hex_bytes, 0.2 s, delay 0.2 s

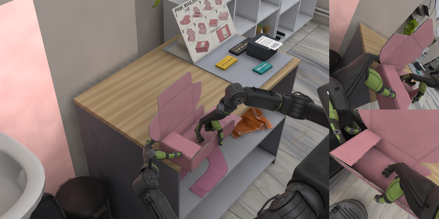R 160 1151 1125, 6 92 -39, -86 24 46, 66, tips 16 2 124, 24 85 125, 8 81 122, -10 40 65, -21 40 59. L -3 1100 1050, 73 23 64, 67 -6 -74, 96, tips 16 13 123, 24 -106 124, 6 -106 125, -10 -40 67, -22 -39 60. Base. Camera 1175, -1 66 75, 100 1 0

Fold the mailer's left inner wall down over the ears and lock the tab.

8008008008008008005058008008008008008008008008008008008008008008007AB7F088F7F78407D60007FB7F37F8800800800800800800800800800800800800800800800
